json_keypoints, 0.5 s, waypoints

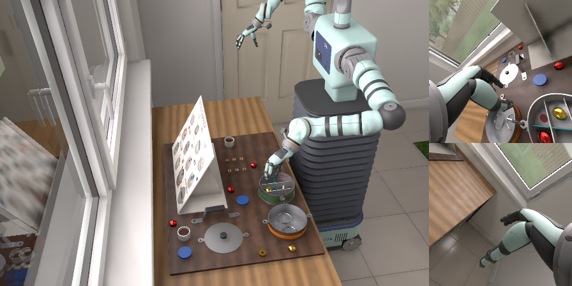R 333 -417 1058, 0 0 -100, 100 0 0, 81, tips 13 -10 103, 18 89 104, 3 90 105. L 429 502 967, 14 4 -99, -85 -52 -14, 21, tips 12 -16 105, 13 -62 105, 6 -36 62. Base. Camera 742 1561 1954, -8 -79 -61, -99 14 -4
{"right": {"points": [333.3, -417.3, 1178.1, 282.6, -417.0, 1058.3, 383.2, -417.0, 1057.9], "thumb": [12.6, -10.3, 103.3], "index": [17.8, 89.0, 104.3], "middle": [3.4, 89.6, 105.3]}, "left": {"points": [412.4, 496.7, 1085.8, 411.8, 491.5, 964.2, 446.5, 512.6, 970.0], "thumb": [12.3, -15.8, 104.6], "index": [12.6, -62.4, 105.4], "middle": [5.6, -36.4, 61.8]}, "base": [0.0, 0.0, 0.000]}

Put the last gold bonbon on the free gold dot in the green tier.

{"right": {"points": [333.4, -416.7, 1178.6, 282.8, -416.3, 1058.8, 383.4, -416.3, 1058.5]}, "left": {"points": [467.3, 603.2, 1087.2, 458.0, 598.5, 965.9, 494.5, 617.7, 969.4], "thumb": [12.4, -15.5, 104.7], "index": [12.6, -62.5, 105.4], "middle": [5.6, -36.6, 61.4]}, "base": [0.0, 0.1, 0.000]}
